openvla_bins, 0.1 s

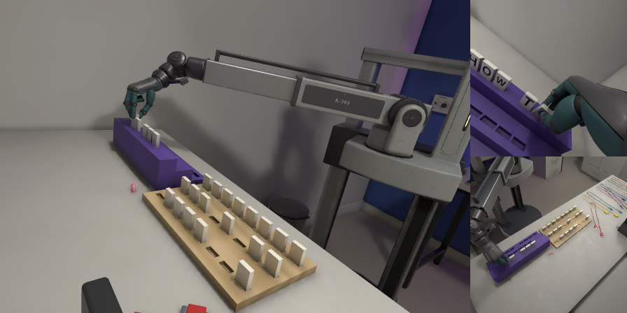R -320 -134 978, -28 95 12, -69 -11 -71, 5, tips 15 37 121, 23 58 122, 6 57 123, -8 28 64, -17 31 56. Base. Camera 1200, 17 -93 -33

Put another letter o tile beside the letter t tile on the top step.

127 129 127 134 130 125 0 128 128 128 128 128 128 128 128 128 128 128 128 128 128 128 128 128 128
